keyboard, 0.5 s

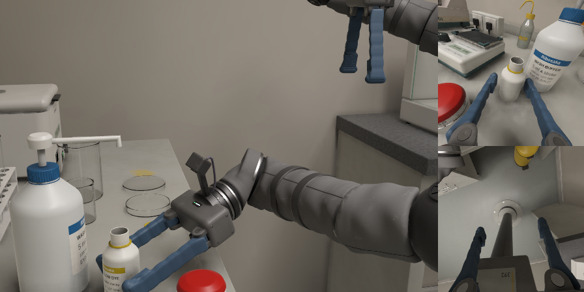R 265 114 888, 0 100 0, -7 0 100, 124. L -130 344 564, -75 34 -56, -60 0 80, 65. Camera 384, 0 28 96, 100 0 0

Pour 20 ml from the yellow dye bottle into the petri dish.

L> a1 f1 s1 x29
